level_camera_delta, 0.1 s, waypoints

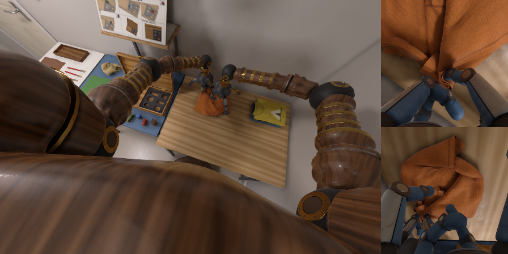R 203 814 549, -2 99 11, -94 2 -34, 40, tips 0 -42 179, 140 0 161, 0 17 179, 26 0 113. L 120 908 695, 8 100 -3, -32 0 -95, 2, tips 0 8 177, -26 0 114, 1 -14 180, -141 0 161. Base. Head 18 69. Camera 934, 0 93 36, 100 0 0

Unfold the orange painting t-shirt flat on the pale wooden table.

R450500480499529503501t500500500i500500500m500499501r500500501 L500500500500500500498t500493496i500500501m499511495r500500500 B500500500 E500495
